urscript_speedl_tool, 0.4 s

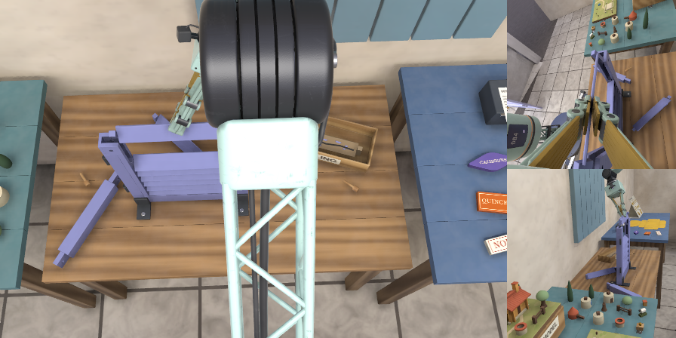R -165 968 493, -47 78 -41, -2 45 89, 5. Camera 1428, 0 93 37, 100 0 0

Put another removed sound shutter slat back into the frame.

speedl(in_tool([0.000, 0.006, 0.020, 0.00, 0.01, 0.00]), a=5)
rq_move(255)
